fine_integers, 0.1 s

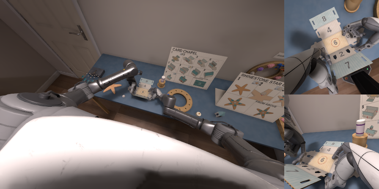R 523 96 16, -15 71 -69, 99 16 -5, 43, tips 12 10 130, 16 91 132, 7 47 80, -11 43 71. L 456 214 74, -82 -20 -54, -54 -7 84, 28, tips 14 -20 123, 20 -80 124, 7 -49 68, -11 -47 61. Base. Head 18 61. Camera 116 21 764, 46 15 -88, 32 -95 0
52251,9641,1609,-15884,-18309,-6240,4256,1234,1028,13011,1566,9082,13170,667,4728,8038,-1073,4348,7143,45571,21396,7426,17152,-14300,-7203,2837,1450,-1971,12346,2030,-8000,12417,712,-4858,6793,-1072,-4653,6072,0,0,0,3205,10650

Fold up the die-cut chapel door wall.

51979,10295,918,-17458,-17088,-6696,4563,1239,1025,13055,1207,9660,13187,667,4693,8047,-1059,4344,7154,46207,21351,7887,16764,-13865,-7646,1338,1948,-5160,11247,2246,-5015,10982,712,-4876,6866,-1070,-4655,6066,15,5,0,3186,10644
